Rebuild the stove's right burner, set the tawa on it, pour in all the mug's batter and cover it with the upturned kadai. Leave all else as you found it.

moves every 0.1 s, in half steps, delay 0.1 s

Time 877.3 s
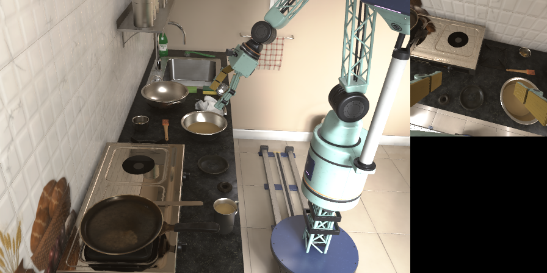C533 R517683611446584494491502600176e642525618

hold
R500506500501496498500
R501516498504488497500
R499524497505480496500
R500532496506474494500
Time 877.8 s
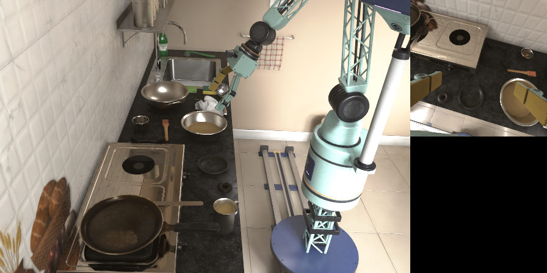C533 R517686611448585492483500599176e639525618

R498538495507468492500
R498552495507464492500
R502568496507460490500
R504580497510456490500
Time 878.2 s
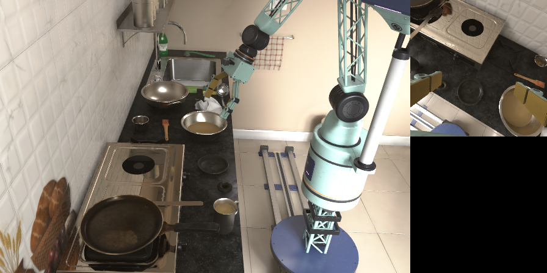C533 R517697610457589484457496590176e625528620

R505592498510454490500
R507602499510452490500
R509606500511452488500
R510604503511452488500
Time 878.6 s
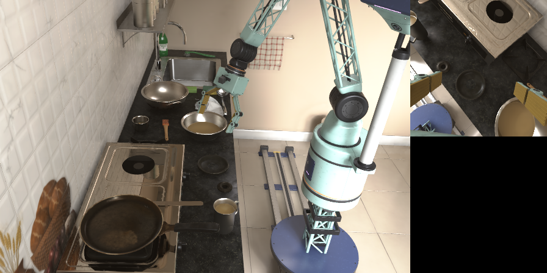C533 R519718609471593478428494569176e600536624

R509602505511452488500
R508602507511452488500
R509600505513452489500
R507590504512456491500
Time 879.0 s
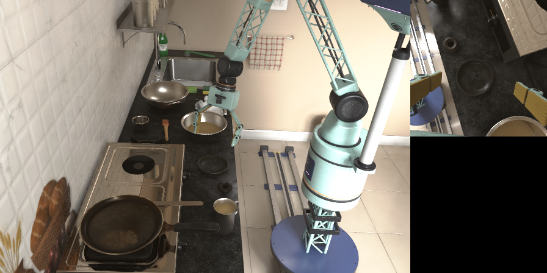C533 R520740611488597478407497537176e576550626

R508566502509466491500
R505542503507480495500
R504518502504492497500
R500504500502498501500
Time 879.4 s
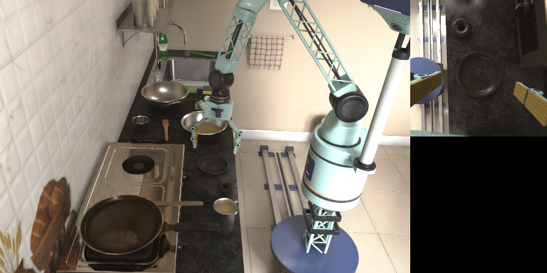C533 R522751611497598481402501519176e565557625

hold
hold
R499512497
R498526495
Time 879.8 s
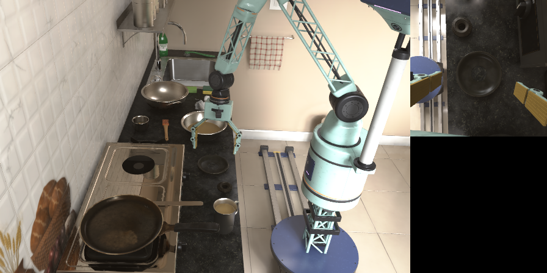C533 R521751611496598481402500519176e565558624

R496548491
R496562486
R494562485
R497548489
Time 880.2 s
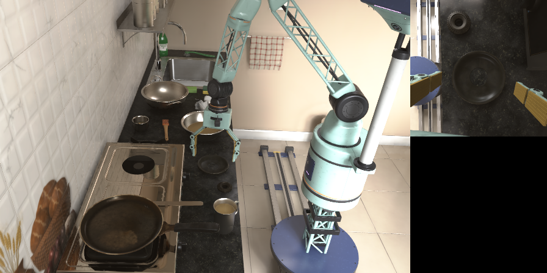C533 R520764608497598481402500519176e554567623

R498530495
R496516498
hold
R500500500
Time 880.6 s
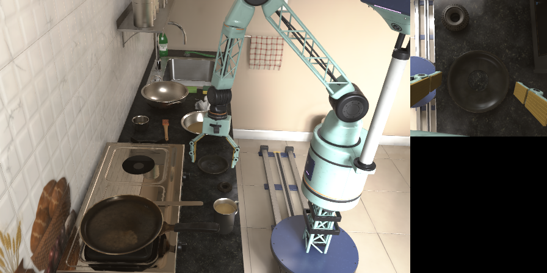C533 R520768607496598481402500519176e550570622

hold
R500500500500500500463
hold
hold
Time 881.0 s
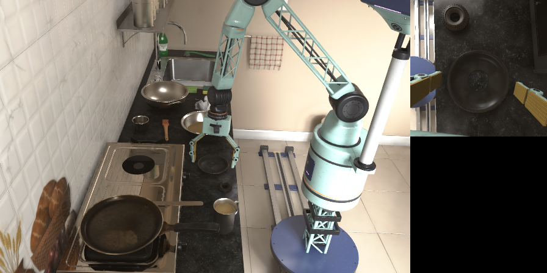C533 R520768607496598481402500519175e550570622

hold
hold
hold
hold
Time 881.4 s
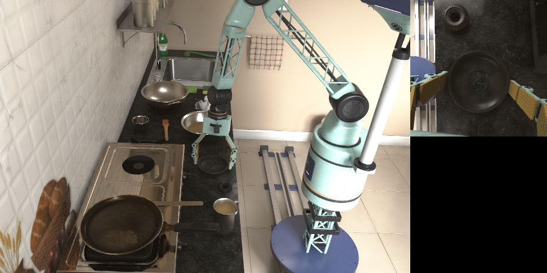C533 R520768607496598481402500519152e551570622

hold
R498486499
R498466499
R497440496500504500500
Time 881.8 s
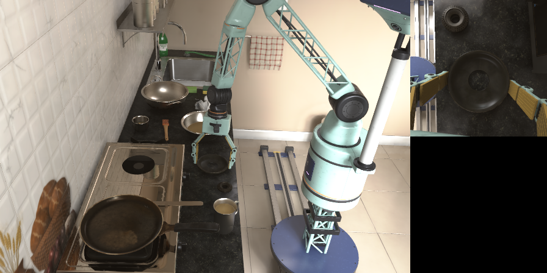C533 R520765607496598481402500519152e553568622

R489424494500510500500
R483414489501520498500
R471410482500528500500
R461410476498530499500
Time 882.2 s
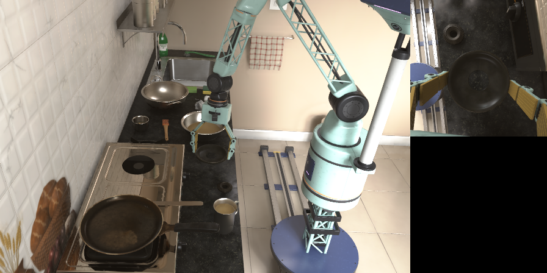C533 R516747605493598482406500533152e568555619

R452412472498532499500
R440422468500534500500
R431432460499534502500
R422448455499530502500
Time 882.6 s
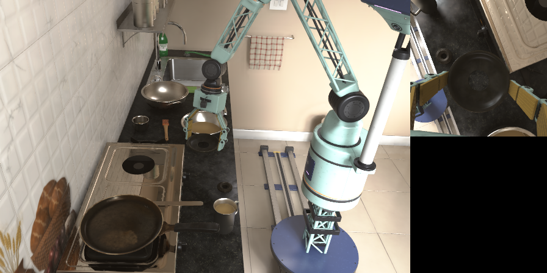C533 R504729598490598485417500556152e578548614

R415462451499526502500
R410478449498522504500
R407488449498520504500
R405496448497516505500
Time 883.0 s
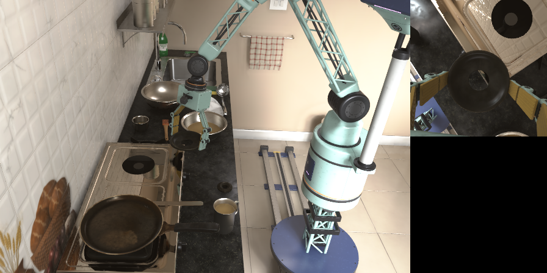C533 R485723588489599487428501569152e573552607

R407504449497512505500
R407510449497510505500
R406512451498510504500
R403516452498508504500
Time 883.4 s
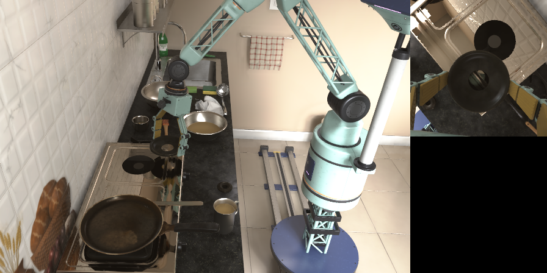C533 R465725577488599488434501575152e561562601

R406518451497506505500
R411520454
R420516459499502506500
R439514469499502506500
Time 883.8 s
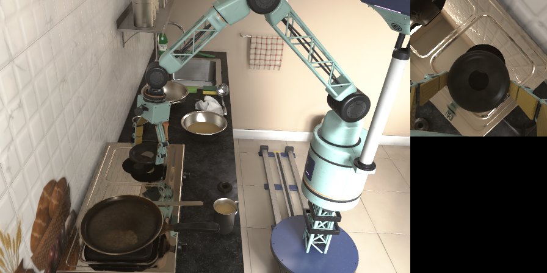C533 R446728567487599489437501577152e549574595

R463510480
R482504490497502505500
hold
hold
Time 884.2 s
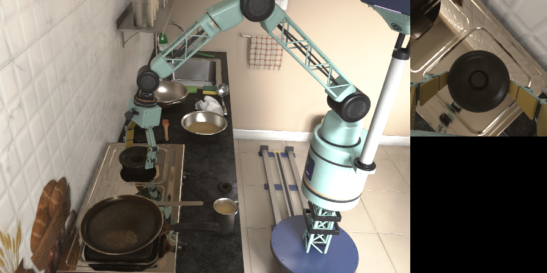C533 R440729565485598488438500578152e546577594

hold
R501512503
R501526503
R501530503
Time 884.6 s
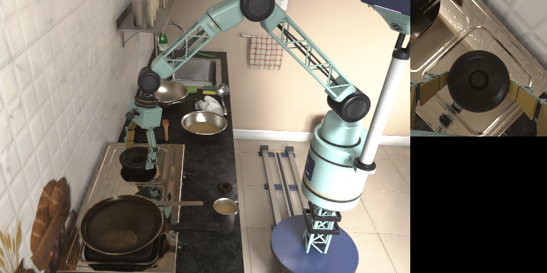C533 R441732565485598488438500578152e546578594

R502524501
R502516501
R500510500500500500511
R500504500
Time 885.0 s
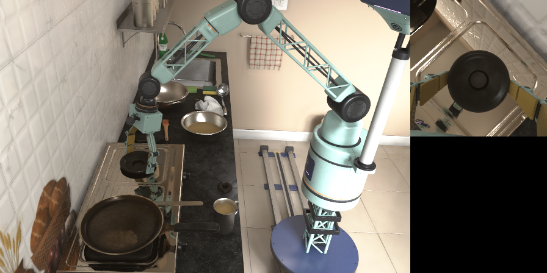C533 R441736565485598488438500578152e544580594

hold
hold
hold
hold
R502482501
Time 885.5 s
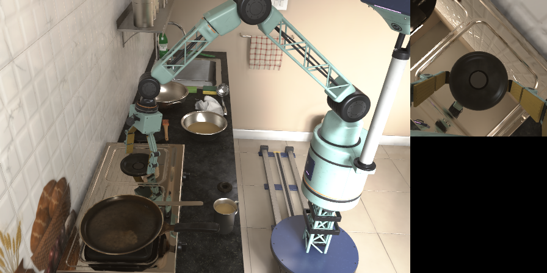C533 R441736565485598488438500578163e544580594

R507462504500498500500
R522440505499492502500
R537434507496486503460
R562438507494476503460
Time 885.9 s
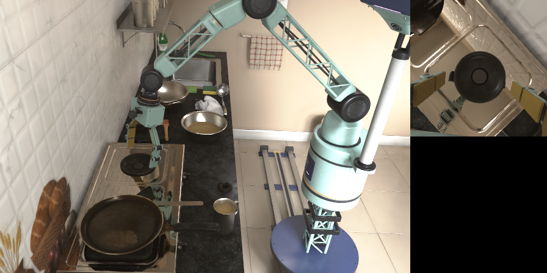C533 R445725566484598486433500575163e551572596

R585452507492468502460
R599470506492468502460
R604484506492472502460
R605496507495476502463
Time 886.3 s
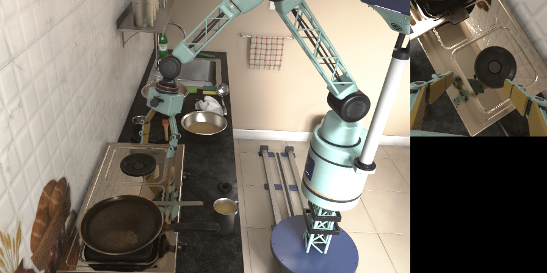C533 R465718567483596477418499558117e566558601

R606506505496480500500
R606518503495484497500
R603526504497486496500
R600534504497486496500
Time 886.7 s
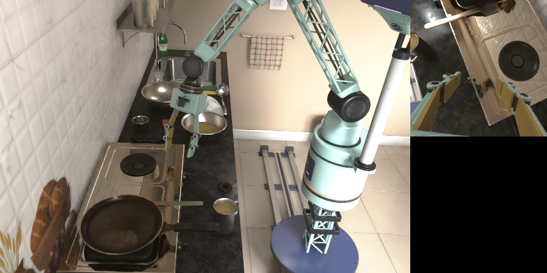C533 R488721569484595473412499547095e576550604

R599540502497488496500
R595548501497492496500
R591552500497492496500
R586554501499494497500
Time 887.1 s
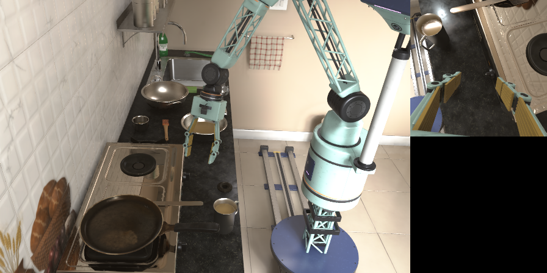C533 R508730569485594470409499541095e579548604

R581552501499494497500
R577548501499494497500
R568544501
R564542500499496497500
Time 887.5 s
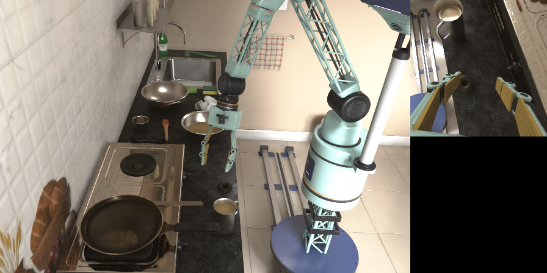C533 R524740569486594469408499539095e576550603

R555536500499496497500
R540528501499496497500
R524516502
hold
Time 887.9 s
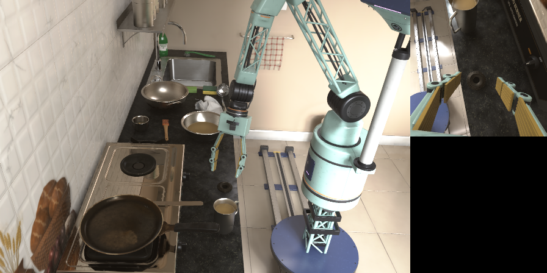C533 R533746570487594468407499536095e573552602

hold
hold
hold
R500512496
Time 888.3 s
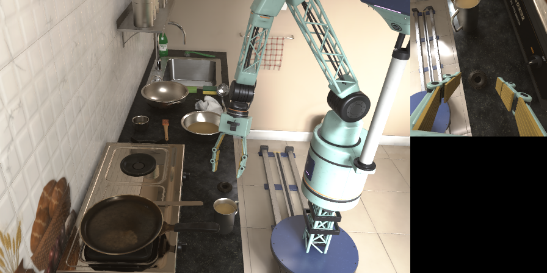C533 R533746570488594468407500536095e573553602

R498528492
R495552488
R496564486
R496562486
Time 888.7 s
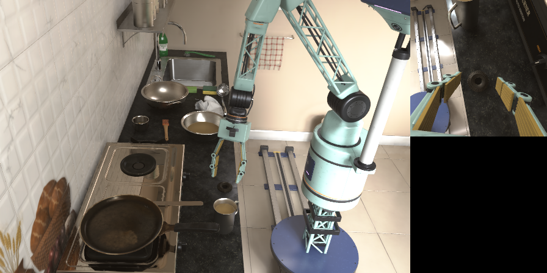C533 R533756567488594468407501536095e563560598

R495550488
R497532494
R497518496
hold
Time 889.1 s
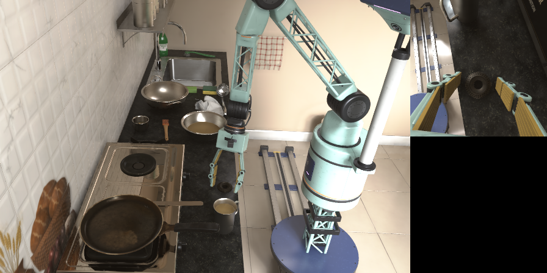C533 R532764566488594468407500536095e556568595

hold
R500500500
R500500500500500500462
hold
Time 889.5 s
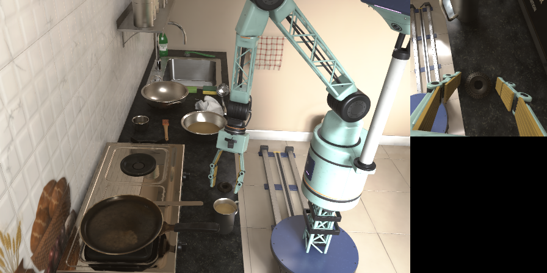C533 R532764566488594468407500536095e556568595

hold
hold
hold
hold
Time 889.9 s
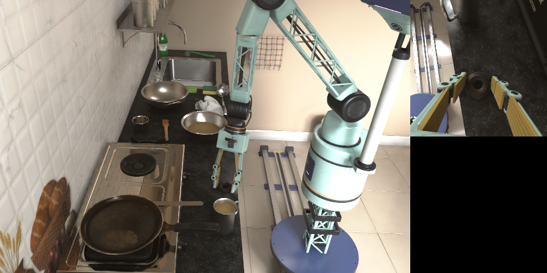C533 R532764566488594468407500536067e556567595

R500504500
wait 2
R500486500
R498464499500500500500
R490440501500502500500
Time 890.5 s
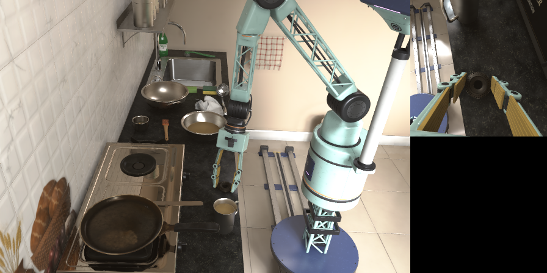C533 R532760566488594468407500536068e559564596

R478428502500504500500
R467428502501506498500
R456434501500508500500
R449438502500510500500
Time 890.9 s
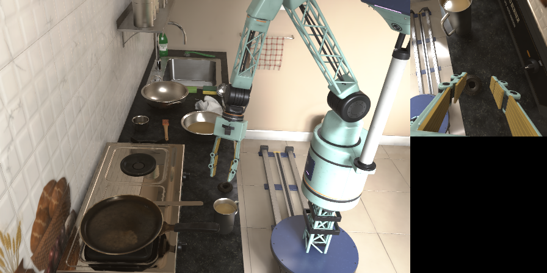C533 R525745566486594469409500540057e572553599

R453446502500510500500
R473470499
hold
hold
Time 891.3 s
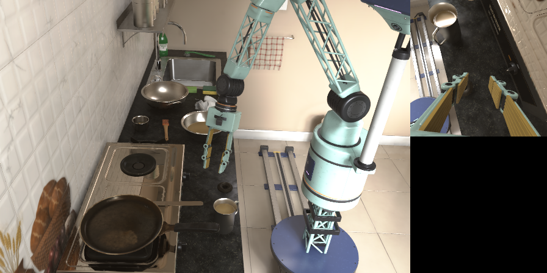C533 R519738566486594470410500544057e577550601

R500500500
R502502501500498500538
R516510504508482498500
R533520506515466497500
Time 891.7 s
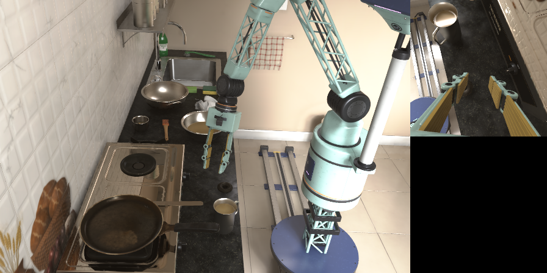C533 R520739567487595471408500539061e577550600

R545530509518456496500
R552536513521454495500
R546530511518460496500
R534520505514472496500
